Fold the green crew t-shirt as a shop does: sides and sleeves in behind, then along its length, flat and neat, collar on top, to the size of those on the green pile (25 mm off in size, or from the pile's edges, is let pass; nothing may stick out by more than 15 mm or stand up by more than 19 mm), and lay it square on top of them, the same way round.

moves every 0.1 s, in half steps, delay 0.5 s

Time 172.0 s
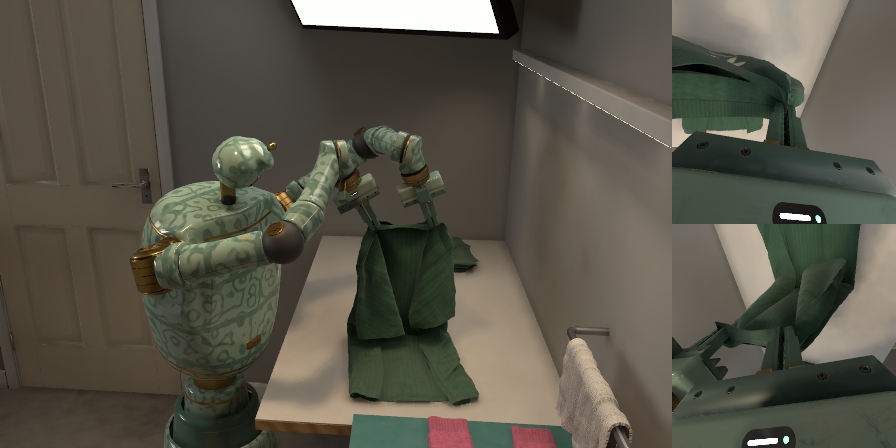C519 R524634636548587509412548503004e470620574 L562634639536593508593464498004e523593702

hold
hold
hold
hold
hold
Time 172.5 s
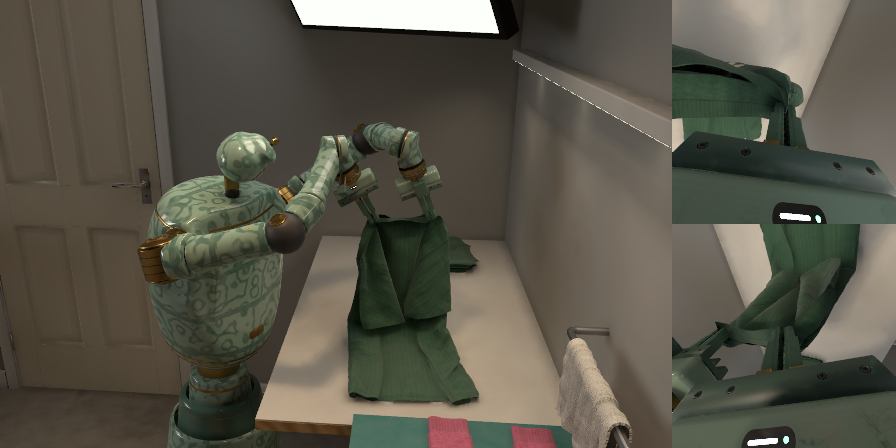C519 R525634645548587508412548503004e470620583 L562634648536593508593464498004e523593712

hold
hold
hold
hold
hold
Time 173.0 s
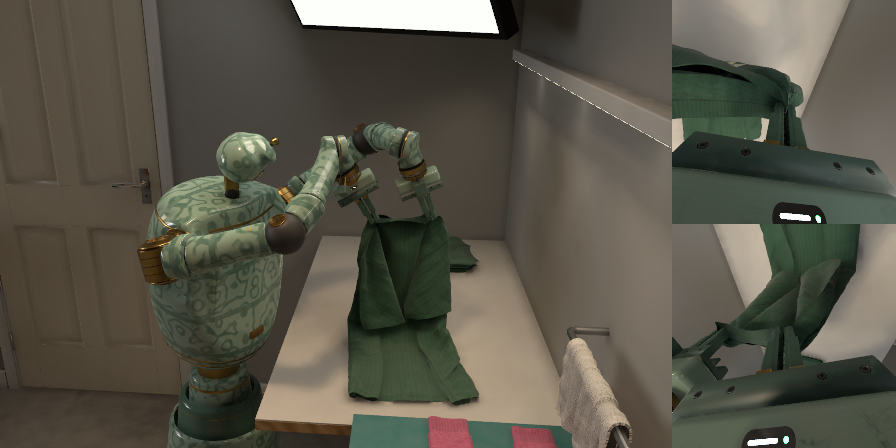C519 R525634645548587509412548503004e470620583 L562634648536593508593464498004e523593712

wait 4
B500501500
B497506500
B492514500
B486523500
B482529500
B480533500
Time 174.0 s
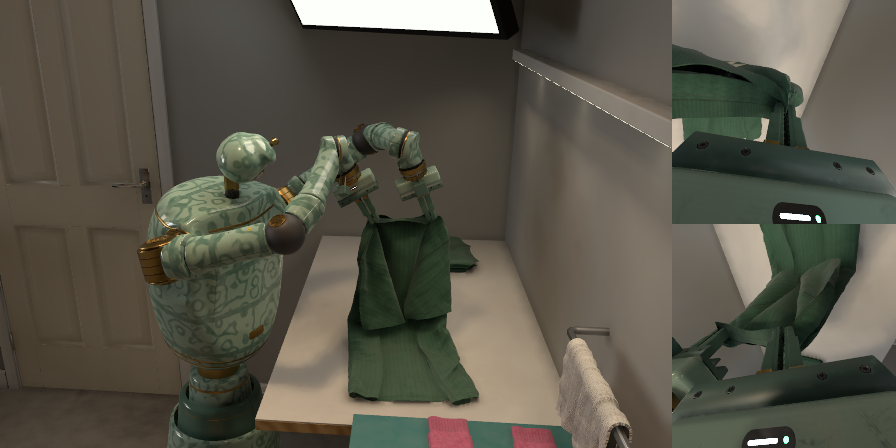C519 R525634645548587509412548503004e470620583 L562634648536593508593464498004e523593712

B481534500
B482532500
B485526500
B489518501
B495508500
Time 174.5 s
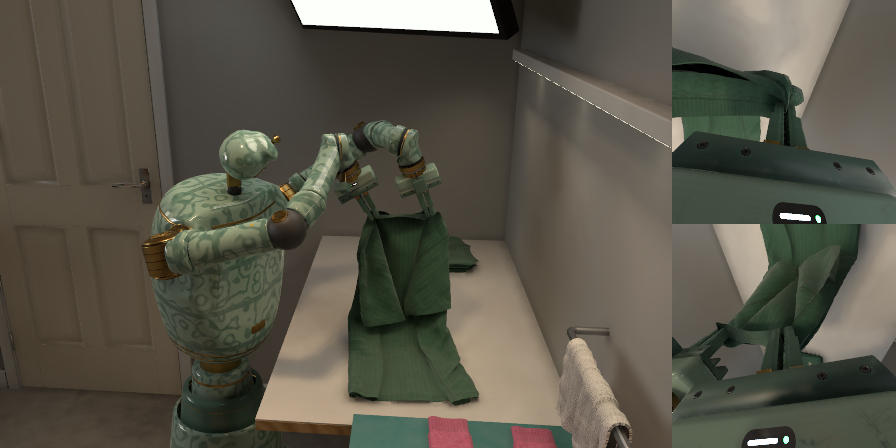C519 R525634657548587509412548503004e470620597 L563634660536593508593464498004e524593726

hold
hold
hold
hold
hold
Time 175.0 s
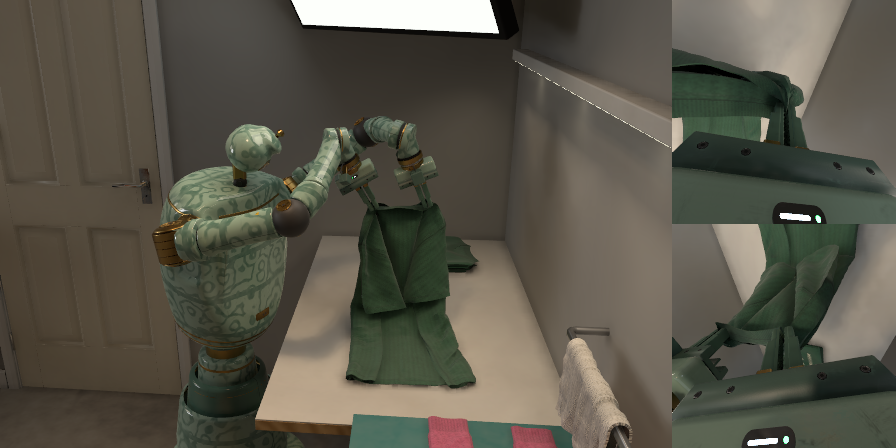C519 R526634674548587508412548503004e471620611 L564634677536593508593464498004e524593740

hold
hold
hold
hold
hold
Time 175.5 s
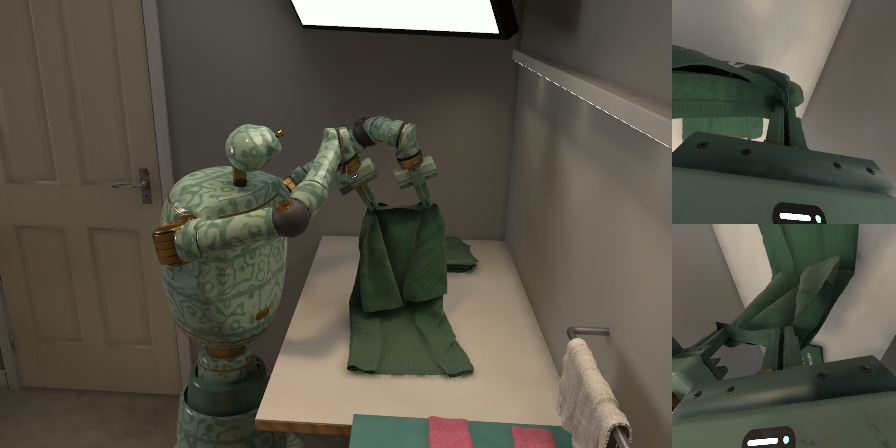C519 R526634673548587509412548503004e471620611 L564634676536593508593464498004e524593739

hold
R498498498 L498498498
R498498496 L498498496 B499501501
R497498490 L497498490 B499503502
R497500486500502500500 L497500486500502500500 B498505502
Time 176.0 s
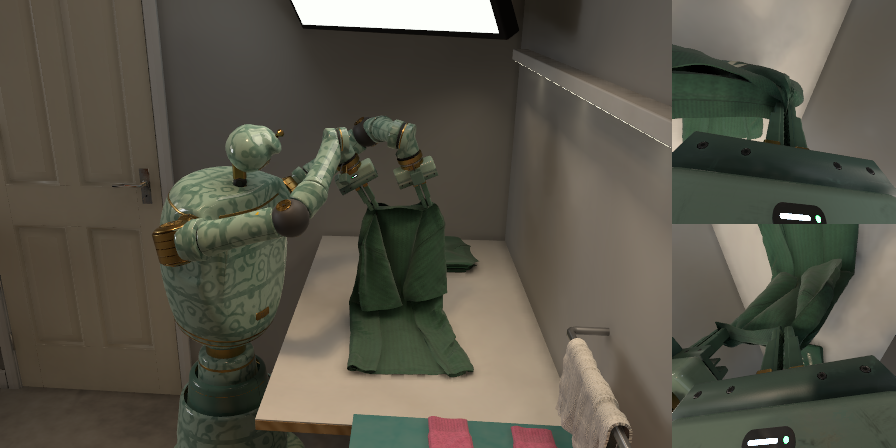C519 R526634673548587509412548503004e471620611 L564634676536593508593464498004e524593739

R496500482 L496500480 B497506503
R494500478 L495498474 B497507504
R493498475500502500500 L493496471500502498500 B496508506
R495498468 L494498464500504498500 B495510506
R493498467500502500500 L494500462 B495511507
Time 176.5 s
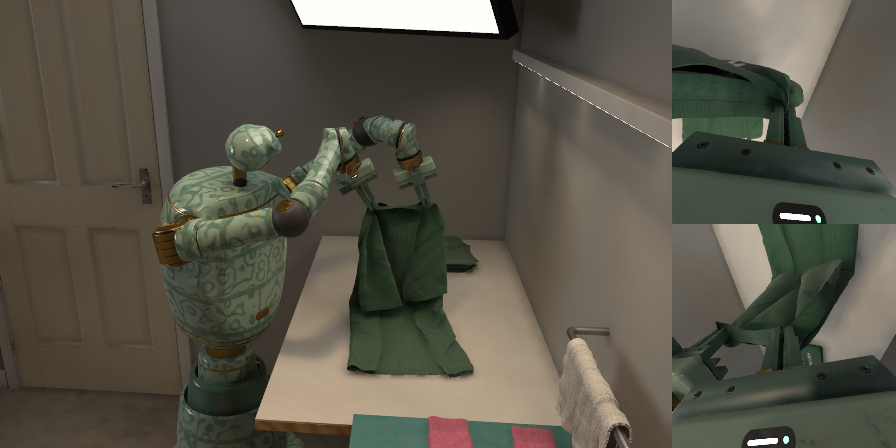C519 R526634672548587509413548503004e471620610 L563633675536593509593464498004e525593739

R490498463500504500500 L492498461500502500500 B495512507
R492500459 L492500457500504500500 B494513508
R492498457500504500500 L491500453 B494514508
R492498457 L491498453498504498500 B493515508
R492500455498504502500e489510467 L491498449498504498500 B493515509
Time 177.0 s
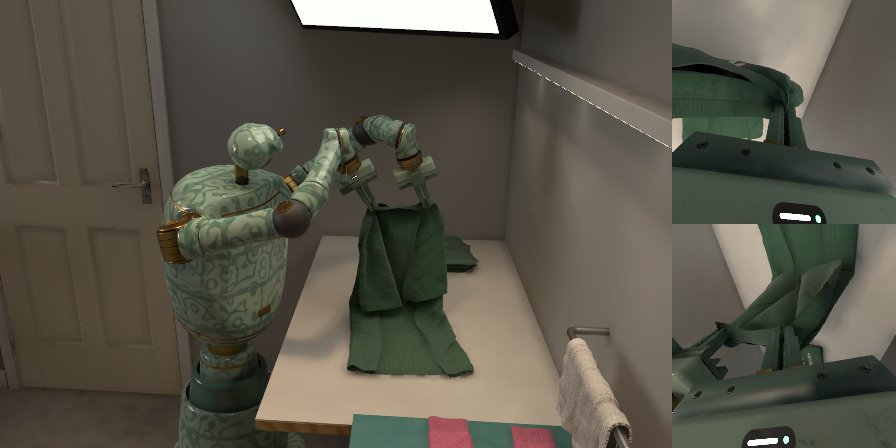C519 R526634672548587509413548503004e472620610 L563634675536593509593464498004e524592739

R490500455498504502500e487508465 L491498449500504500500 B493515509
R490498455500504500500e484506463 L491498449500504500500 B493515509
R491498453500504500500 L491500449500504498500 B493515509
R489498453500504500500 L491498449500504498500 B493515509
R490500455500504500500 L491498451 B493515509
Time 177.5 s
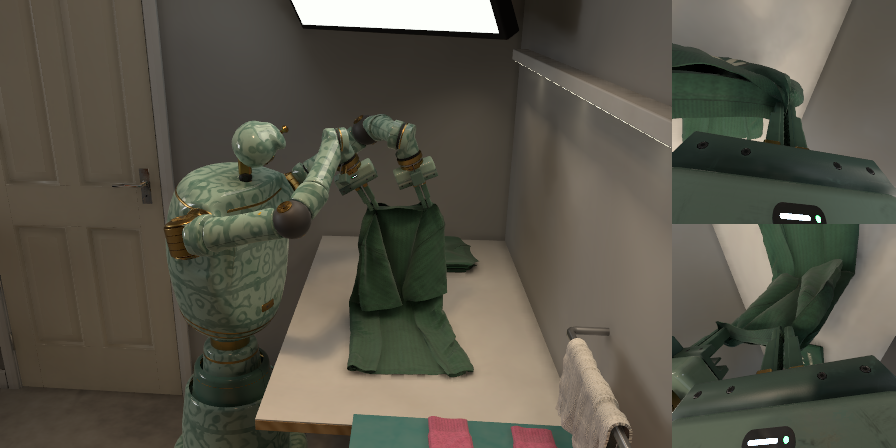C519 R526634672549587509413548503004e473622610 L563634675536593508593464498004e524592739

R492500457 L493498450500504500500 B494515508
R492498461500502500500 L493498454 B494514508
R492498461500504500500 L494500458500504498500 B494513507
R492498465 L492500463 B494511507
R493498469500502500500 L492496465498502498500 B495510506
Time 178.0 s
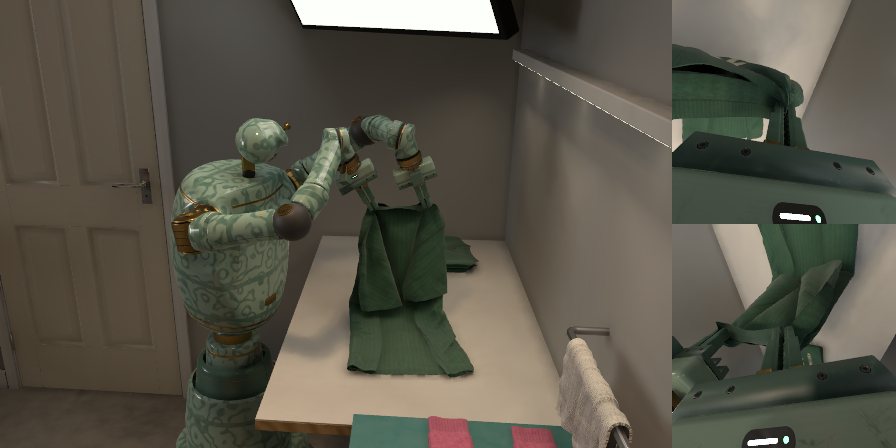C519 R526634672549587509413548503004e472623611 L563634675536593509593464498004e522593738

R493498471500502502500 L493498469500502500500 B496509506
R495498474 L495500472500504500500 B497508505
R496500482500502500500e495506490 L496500478 B497507504
R494500484e497510492 L496498482 B498506503
R495498490e497506494 L497496488 B498504502
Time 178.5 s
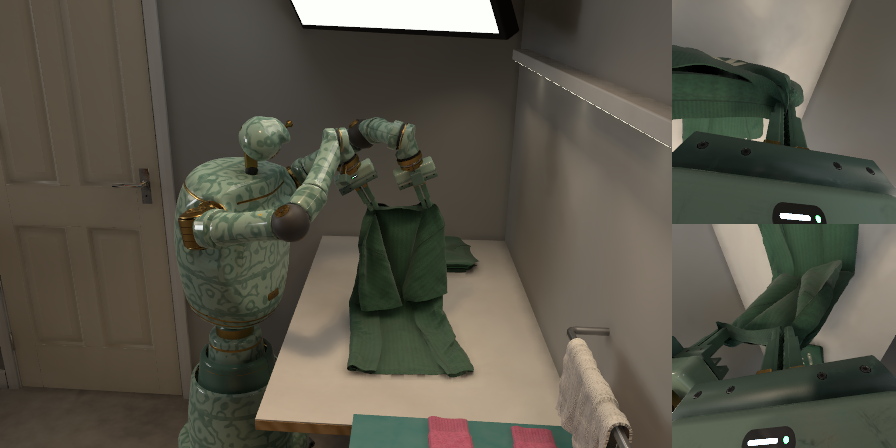C519 R526634673549587509413549503004e471624612 L563634675536593509593464498004e520594737

R497498494
L498500498
hold
hold
hold
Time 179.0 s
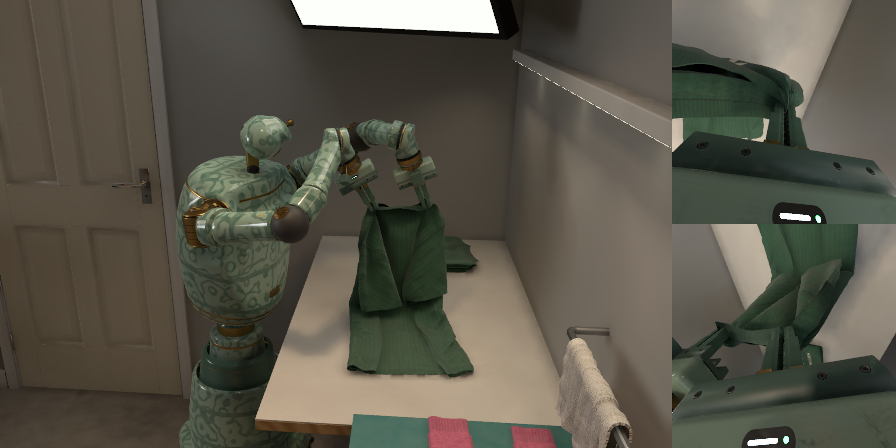C519 R526634673548587509412548503004e471625614 L563634676536593508593464498004e518596737

hold
hold
hold
hold
hold
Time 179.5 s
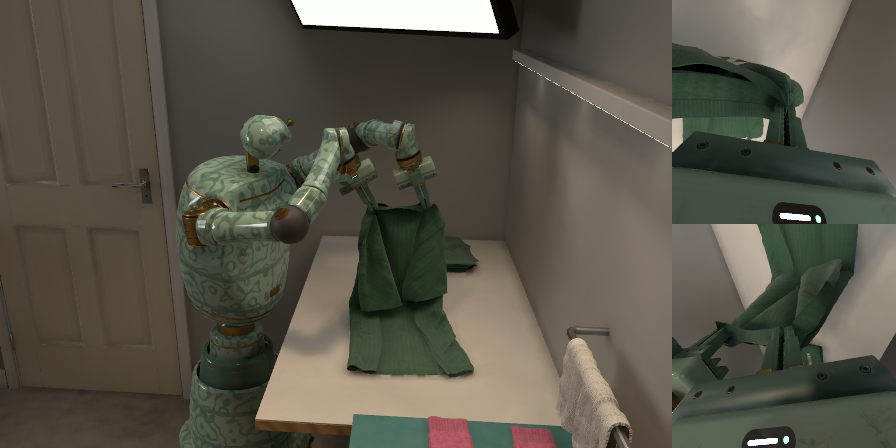C519 R526634673548587509412548503004e471625614 L563634675536593508593464498004e518597737

R495510513 L495510513
R492522523500500502500 L494522525500500502500
R492532537500500504500 L494532537500498504500
R490538543500500504500 L490538545503498506500
R488542545503500506500 L489542547503500506500
R486542546503498506500 L489542547503500506500
R490544543503498506500 L492546545503498506500
R494546543503500506500e518528524 L494548541503498506500
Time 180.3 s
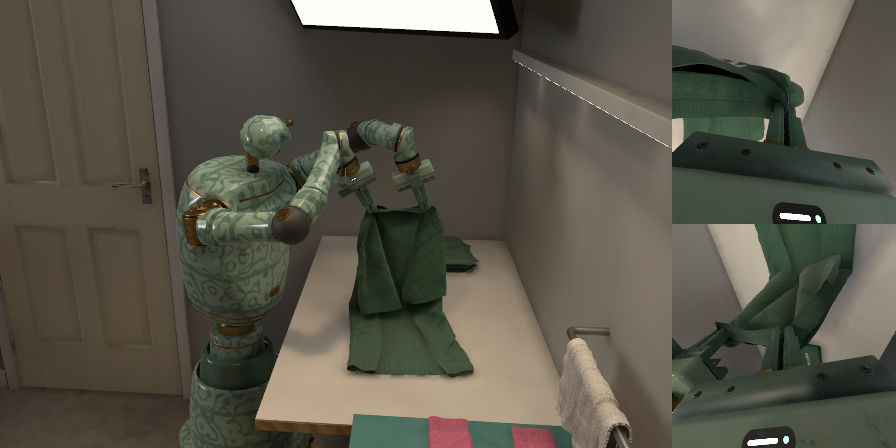C519 R525638677547588509412547503004e472627616 L563638680535593509594465498004e520596742

R496548541503500506500e519534526 L496548541503500506500
R496550539503498506500e516534525 L498550540503500508500
R496550539503498506500e514536523 L498550540503500508500
R498550538503500506500e515536527 L498550538503498506500
R498548538503500506500e513536527 L500548538503498506500
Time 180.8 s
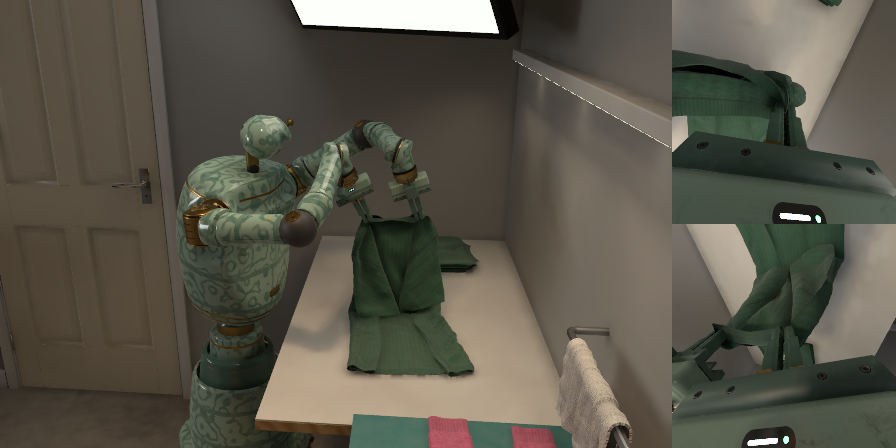C519 R523650688542590511409542504004e477632621 L560650691530595511595470499004e526598755

R498550538503498506500e513536531 L498548538503500508500
R498550538503498508500e511538529 L498550538503500508500
R498550538503498508500 L498552536503498506500
R498550536503498506500 L500552536503498506500
R498552536503500506500 L498552536503500506500
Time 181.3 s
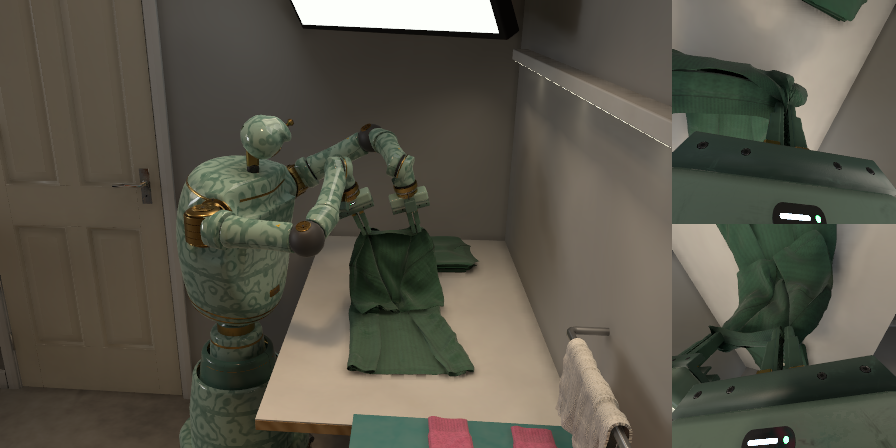C519 R522662698538592513407538504004e480639627 L560663701525596513597475499004e530603763

R496552537503500506500 L500550536503500506500
R497548534503498506500 L500548536503498508500
R497540528503498506500 L497540530
R498528522e498530520 L498528520502500504500
R497514512502500502500e497520512 L499514510
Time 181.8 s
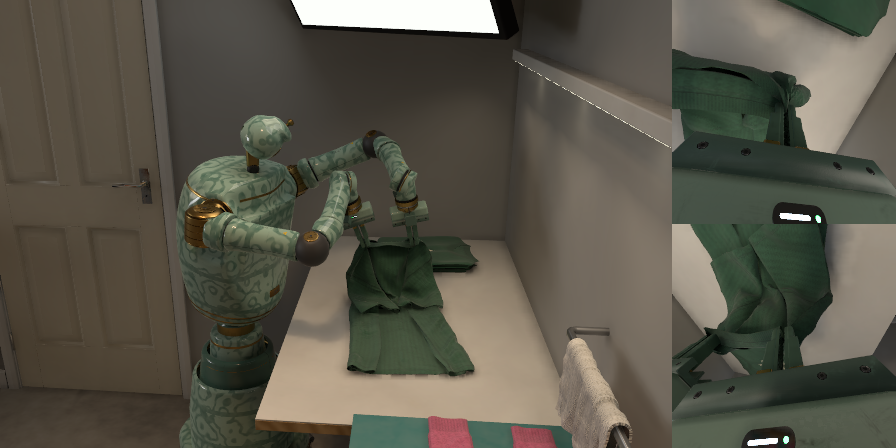C519 R522678709531594515405531503004e483651636 L560678712518597515598482499004e534611772

hold
hold
hold
hold
hold
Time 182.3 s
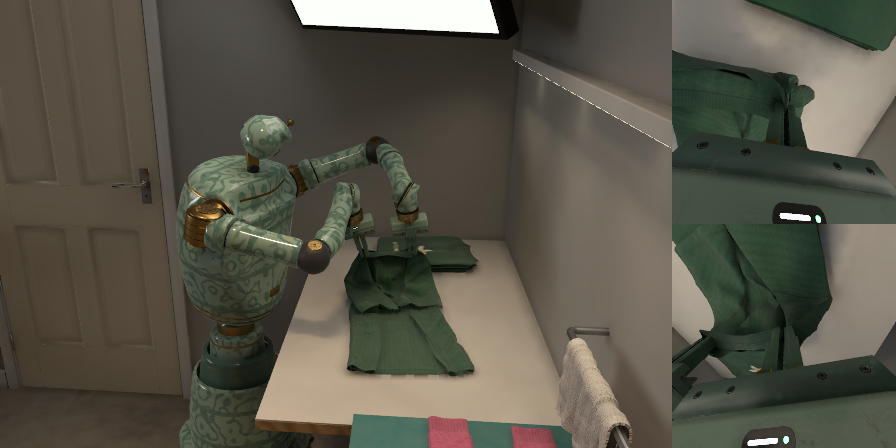C519 R522687715527595517404527503004e483658642 L560687718514598517599486499004e535616776

R498498500500500500540
R498498500500500500540
R500500500500500500534
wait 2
R498498500
R498492500500500500505
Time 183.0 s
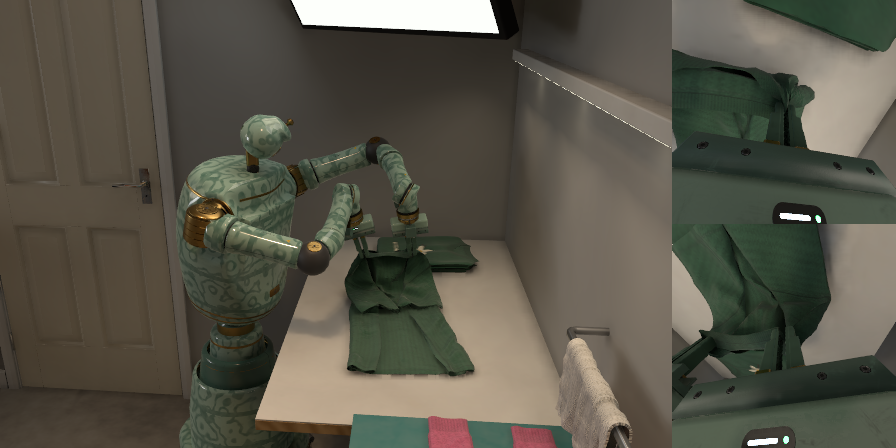C519 R522687715527595517404527503036e483658642 L560687718514597517599486499004e535616776

R498472500
R500452496498500500506
R498442484494500501500
R495444466492500503509
R496462438490500505500
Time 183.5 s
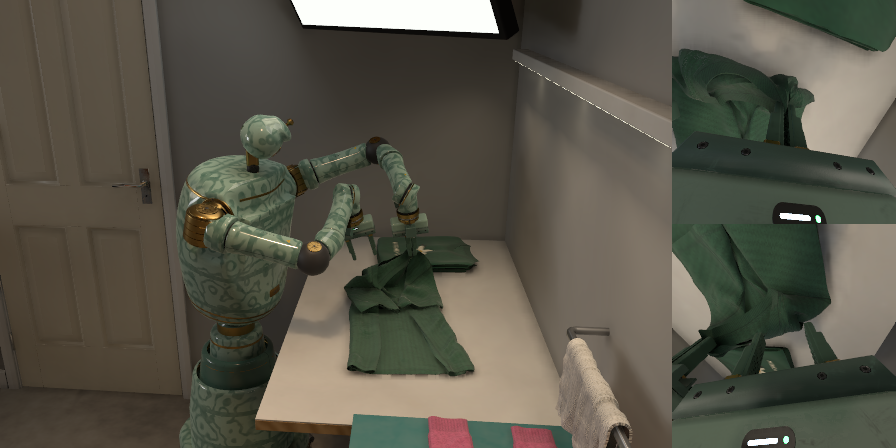C519 R522687715527595517404527503060e483658642 L560687718514598517599486499004e535616776

R502482415490498505508e485482445
R506498401491498507500e478500438
R510508397491500509509e476504438
R512516394489500509500e472508440
R512522396488500505505
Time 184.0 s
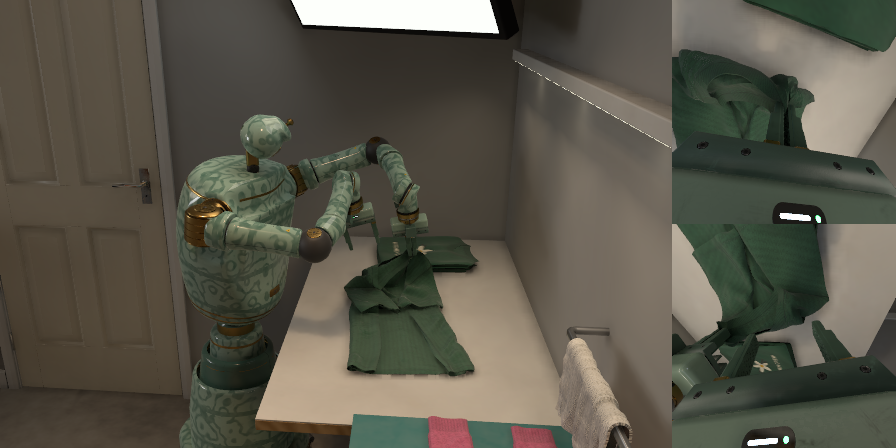C519 R522676712526595514404526502075e484648640 L560687718514598517599486499004e535616776

R507522405490500505500 L498498500
R502520421490500505500
R500512456
R499504486
hold
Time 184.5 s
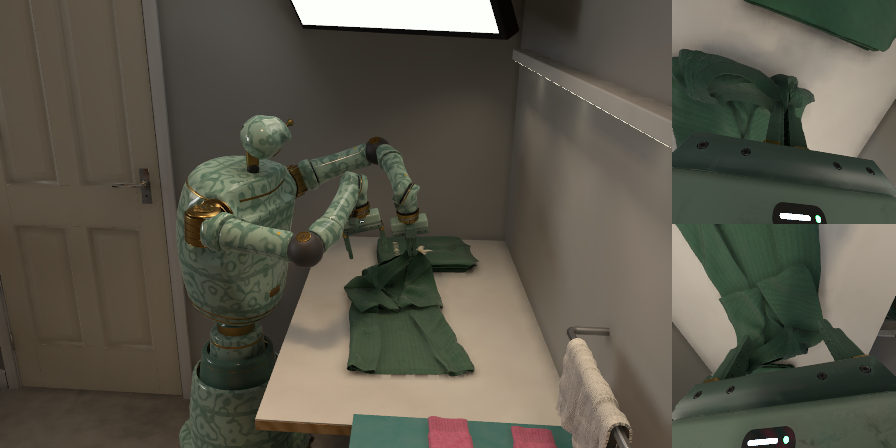C519 R524676684520598505402520499097e477647621 L560687718514598517599486499004e535616776

hold
hold
B500499500
L498500502 B501498501
L498498504 B501497502
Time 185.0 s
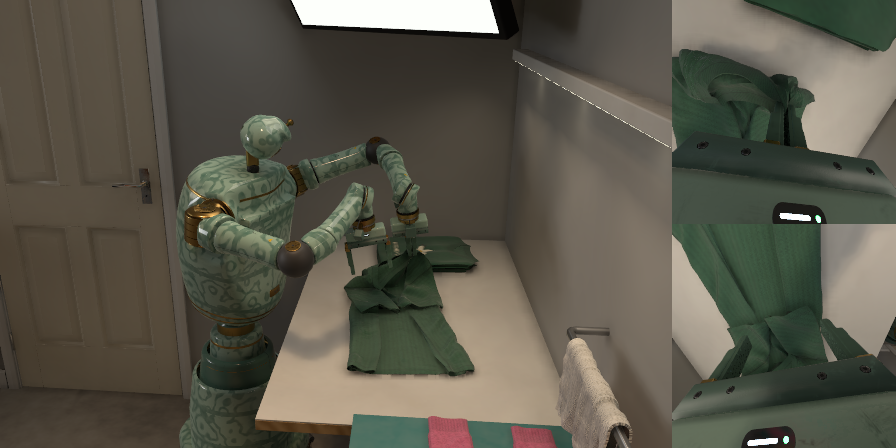C519 R525680670517599501402517498097e473648615 L560687718514598517599486499004e535616776

L501498506 B502495503
L501498508500502500500 B502494503
L501500506 B503493504
L501500508500502500500 B503491504
L501498510500502500500 B503490505
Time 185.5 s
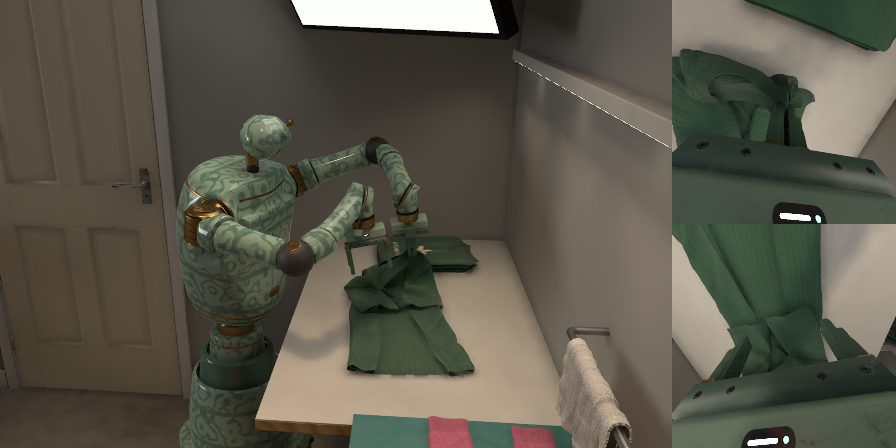C519 R525680670517599500402517498097e473648615 L560687718514598517599486499004e535616776

L501498510500504500500 B504489506
L501498512 B504489507
R500500500 L501500512500502500500 B505488507
L501498514500502500500 B505487507
L501498514500504500500 B505485507
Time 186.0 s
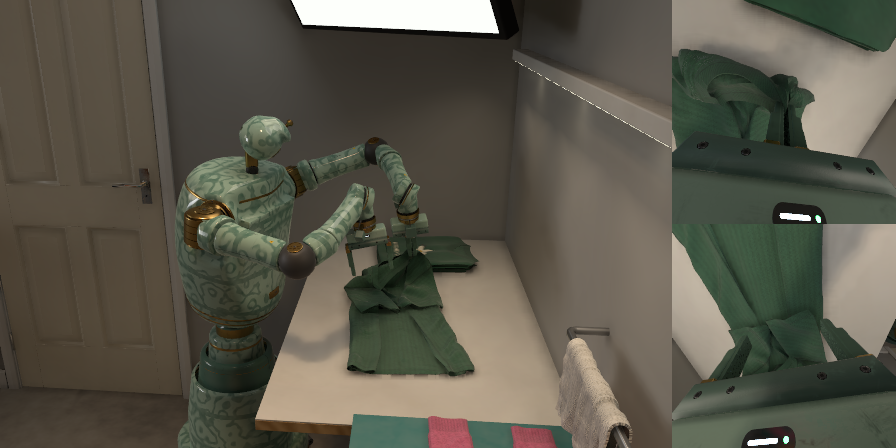C519 R525680667517599501402517497097e475648611 L560687718514598517599486499004e534617776

L501498514 B505485508
L501498514500504500500 B505485508
L504498516 B506484508
L504500518500504500500 B506484509
L502498516502504500500 B506484509
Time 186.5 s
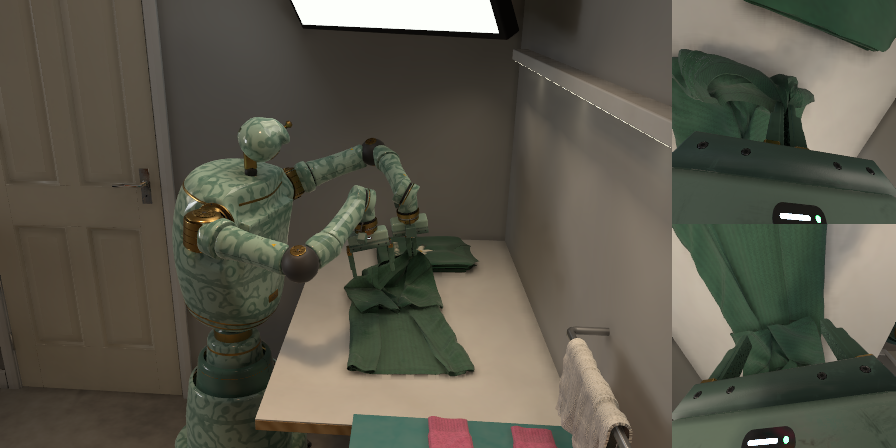C519 R526680663517599501402517494097e476648607 L560687718514598517599486499004e532617776

L502500516 B506484508
L502498516500504500500 B506484508
L502498516 B505484509
L502498516500504500500 B505485509
L502498516 B505485508
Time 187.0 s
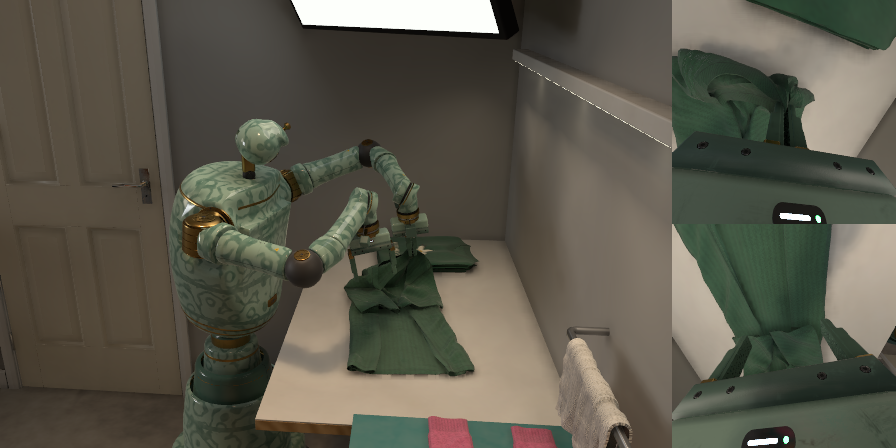C519 R527680657517599502402517491097e480648599 L560687718514598517599486499004e527619774

L503500514500502500500 B506485508
L503500514500502500500 B505486508
L501498512500504500500 B505487507
L499498514 B504488506
L501498512500502500500 B504488506
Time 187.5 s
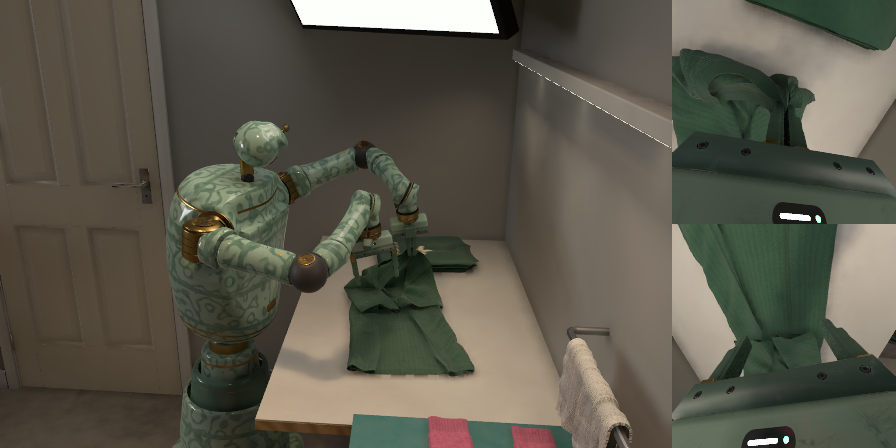C519 R528680652517598502402517488097e482648592 L560687718514598517599486499004e524619773

L501500510 B504489506
L501500508500502500500 B504490505
L501500508 B503492504
L501498508500502500500 B502493504
L501498508 B502494503
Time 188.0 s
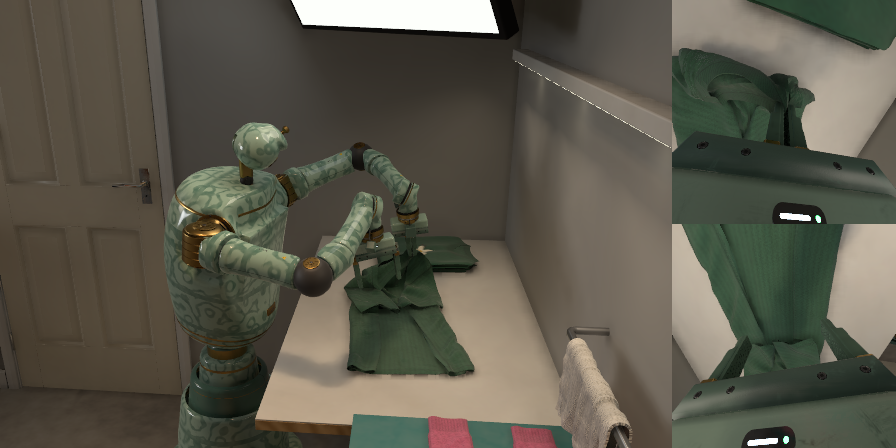C519 R529680648517599503403517485097e485648587 L560687718514598517599486499004e520621771

B502496502
L500498502 B501497501
hold
L498498502500502500500
hold
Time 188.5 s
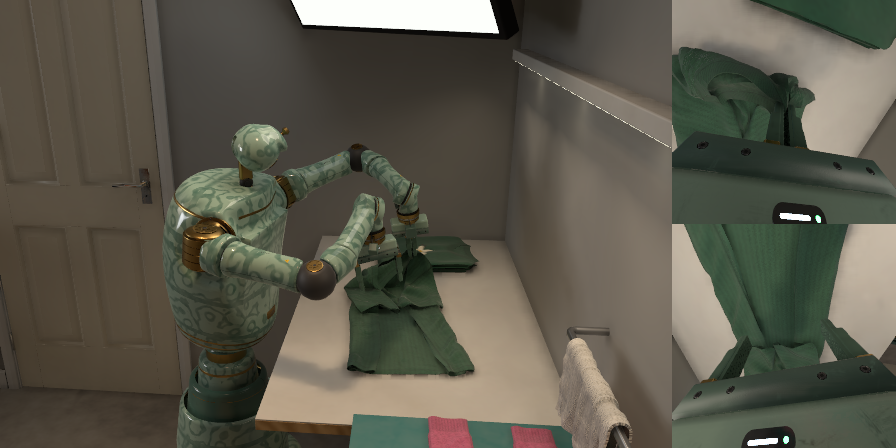C519 R530680645517599503403517484097e487648583 L560687717514598517599486499004e518621770

hold
hold
hold
R504510483500502502500
R511522467500504504500
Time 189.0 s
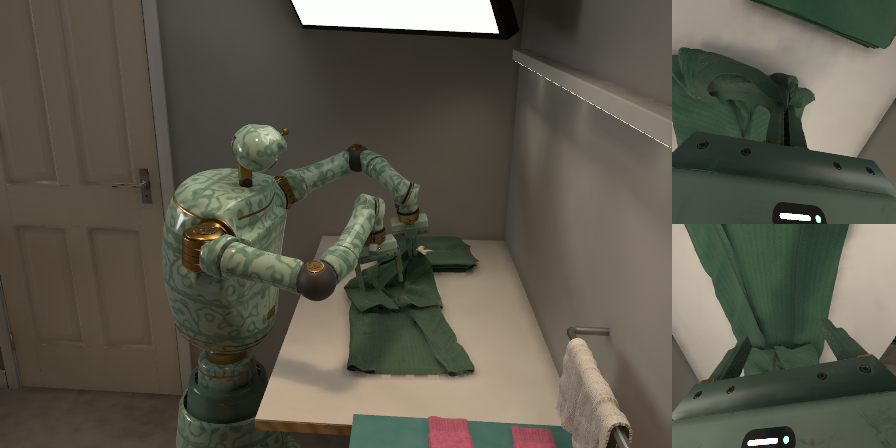C519 R530680644517598503403517484097e487648583 L560687717514598517599486498004e518621770

R517532450498506504500
R520536442498508504500
R520540438499508506500
R520540438499508506500
R522540438499508506500
R522540438499508506500e483534488
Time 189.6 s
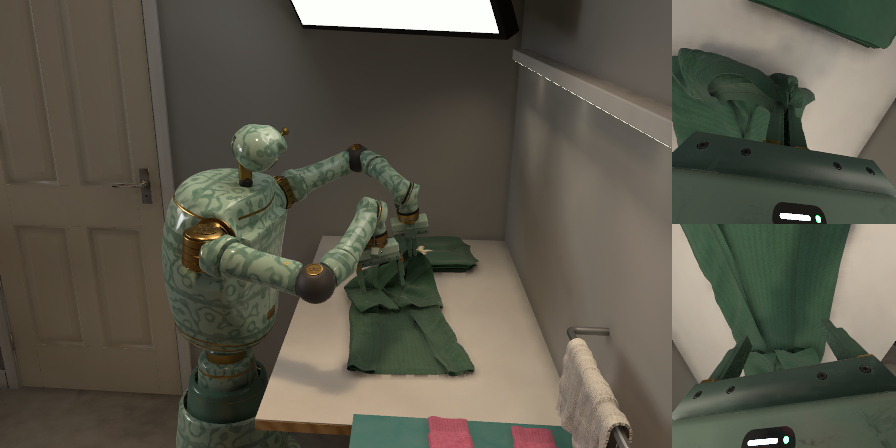C519 R531682641515599503402516485097e486650581 L560687717514598517599486498004e518621770

R522540438499508506500
R520542438499508506500
R520546442499506506500
R517552446499504506500
R515556450501502506500
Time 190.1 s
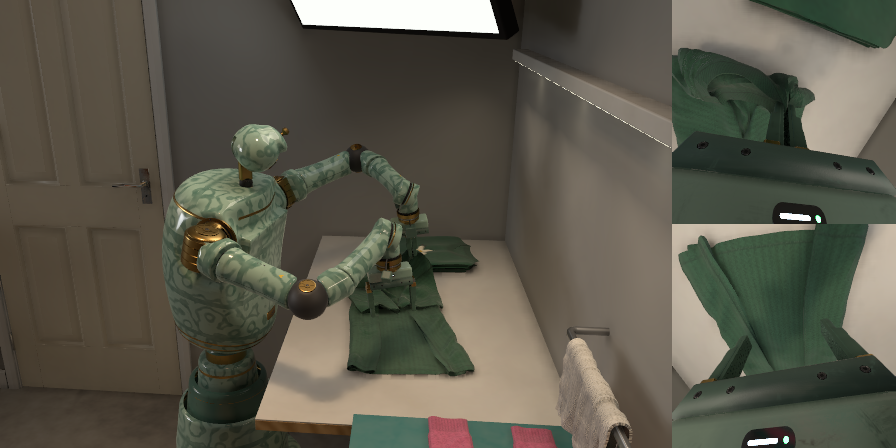C519 R538694623509600501401509493097e481659575 L560687717514598517599486498004e518621770

R512558457501502506500
R507552473498500504500
R503538490
R500520498
hold
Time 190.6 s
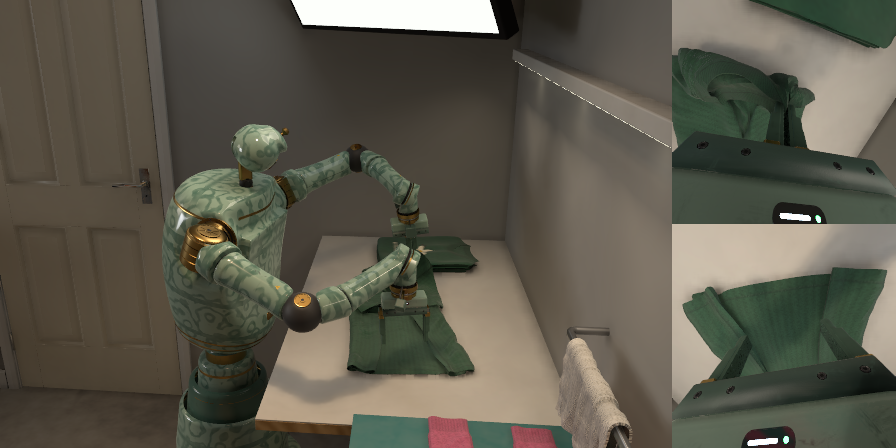C519 R543705609503600500400503498097e479665574 L560687717514598517599486498004e518621770

hold
hold
R498508502
R498516500
R500512500
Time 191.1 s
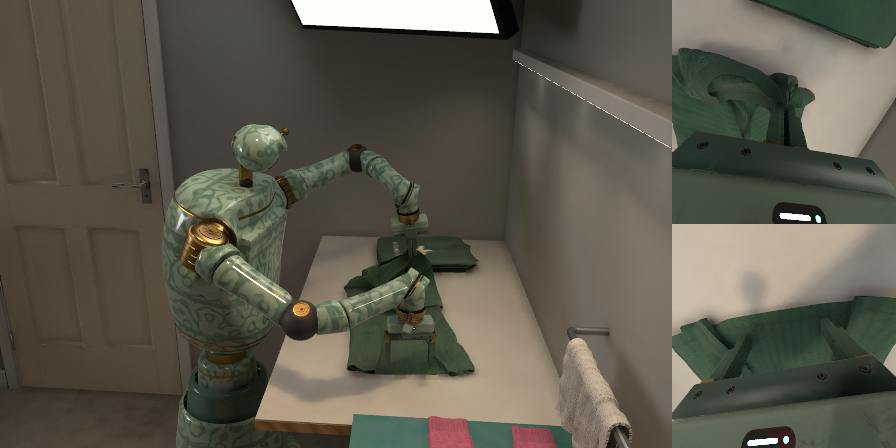C519 R544717602500600500400500498097e477670576 L560687717514598517599486498004e518621770

hold
hold
R499504490 L500502504494500501500
R498504478 L499504508486500501500
R497504468 L497506512480500504500
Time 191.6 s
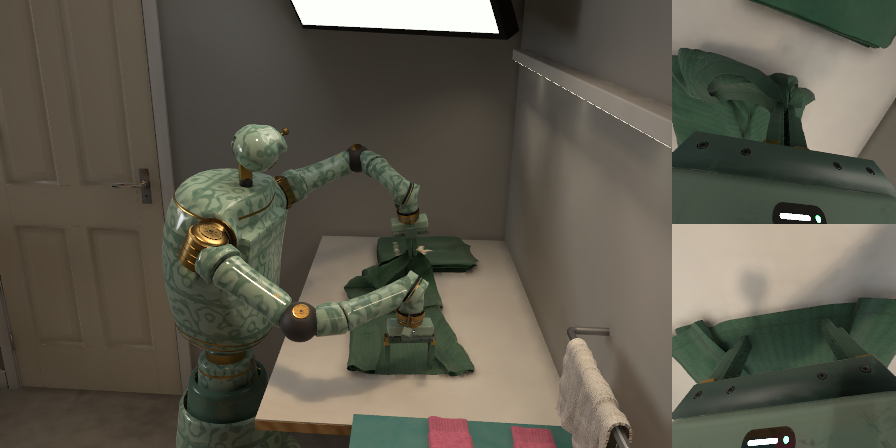C519 R544719602500600500400500498097e477671577 L560687717514598517599486498004e518621770

R496504460 L495508513476500504500
R495504454 L495510515474498505500
R497504454 L497508514474498505500
R498504456 L497510514474500505500
R498504456 L497510514474500503500
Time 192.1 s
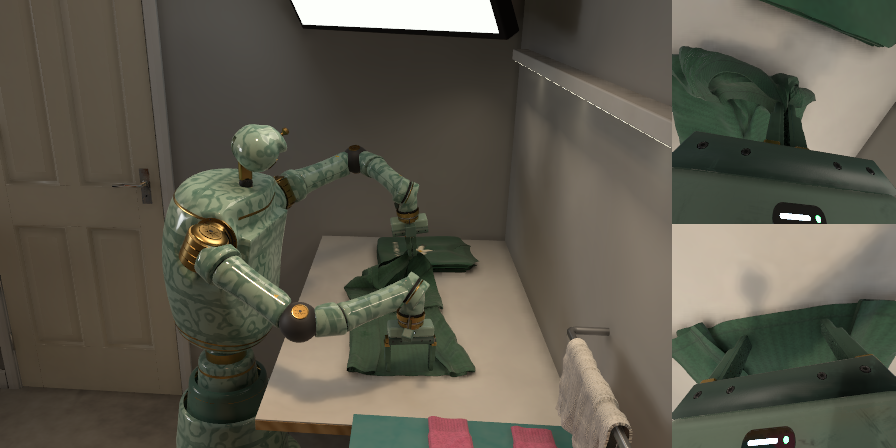C519 R544719599500600500400500498097e476671575 L560688719513599509599487500004e516624775

R496504456 L497514514474500505500
R496504456 L497516512473502507500
R496504456 L497520512473502507500
R496504456 L497520514473502507500
R496504456 L497520512473502507500
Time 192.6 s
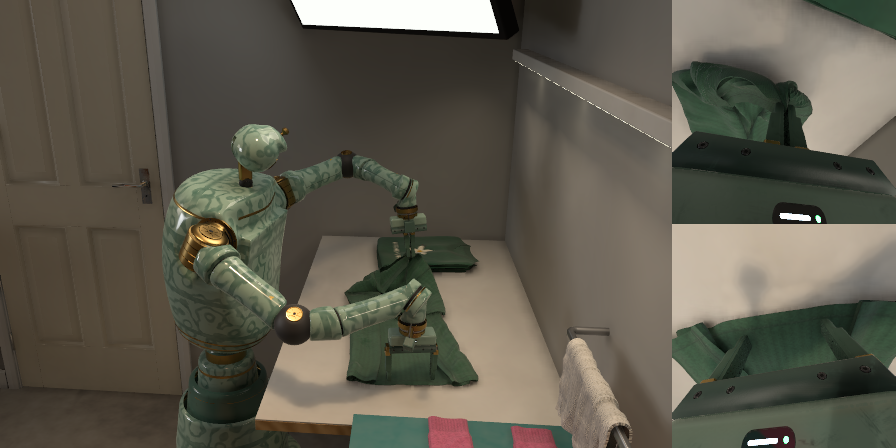C519 R544719588500600500400500498097e474670571 L559691723510598485600491503004e508631786

R496504458 L497518512475502507500
R496504464 L497516510478502504500
R497504472 L499510508484502504500
R498504482 L500504504
hold
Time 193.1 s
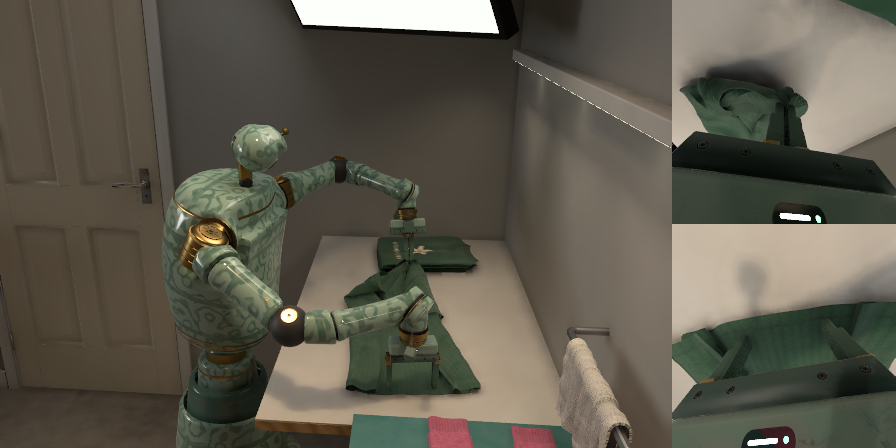C519 R543719578500600500400500498097e472670568 L558696726504592461600497503004e501638793

hold
hold
L500498502500500500500
hold
hold
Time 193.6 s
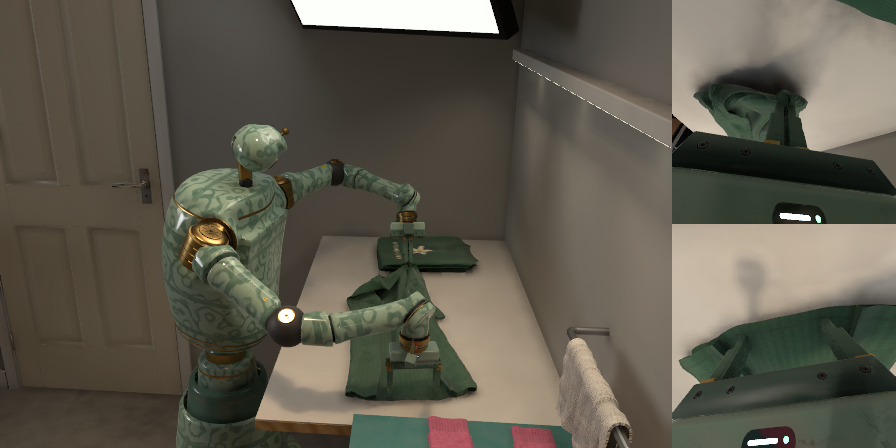C519 R543719573500600500400500498097e471669567 L558699728501587450600500502004e499640795

hold
hold
hold
hold
L498502500500500500500
